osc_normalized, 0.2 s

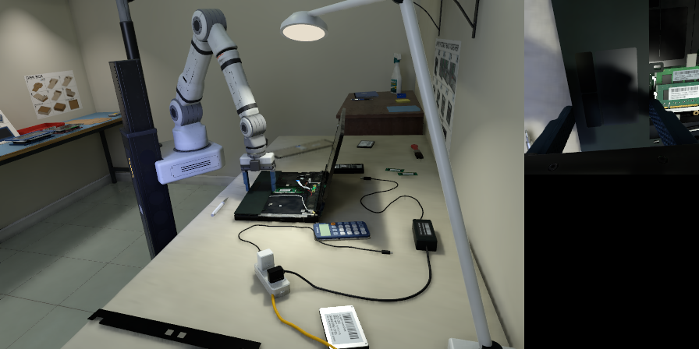R 141 -435 34, 2 -1 -100, 71 -70 2, 84. Base. Camera -404 -1427 505, 46 82 -35, 85 -52 -9

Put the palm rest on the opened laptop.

[0.001, 0.004, 0.001, 0.005, 0.008, -0.001, -0.78, 0.000, 0.000, 0.000]
